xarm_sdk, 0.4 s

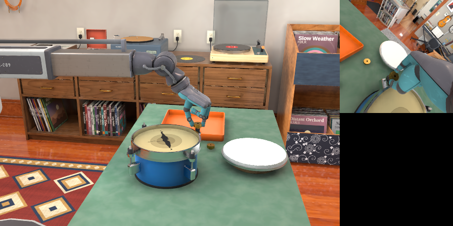R 818 -298 142, -2 0 -100, 94 -33 -2, 4, tips 16 29 122, 15 65 122, 7 32 74, -8 28 68, -17 30 58. Base. Camera 444 -1351 592, 24 91 -35, 97 -25 0
arm.set_servo_cartesian([818.0, -298.0, 141.8, -179.0, 0.4, 70.6])
arm.set_gripper_position(39)
arm.move_thumb(15.7, 29.0, 122.0)
arm.move_index(15.4, 64.5, 122.4)
arm.move_middle(6.9, 31.9, 74.2)
arm.move_ring(-8.1, 28.4, 67.8)
arm.move_little(-16.5, 30.0, 58.4)
base.move(0.0, 0.0, 0.0)

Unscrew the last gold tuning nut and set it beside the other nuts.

arm.set_servo_cartesian([818.3, -296.8, 143.0, -179.4, -0.3, 122.0])
arm.set_gripper_position(0)
arm.move_thumb(17.0, 44.4, 117.1)
arm.move_index(17.6, 49.3, 118.5)
arm.move_middle(6.9, 31.9, 71.2)
arm.move_ring(-8.1, 28.4, 63.8)
arm.move_little(-16.5, 31.0, 57.4)
base.move(-0.1, 0.1, 0.0)
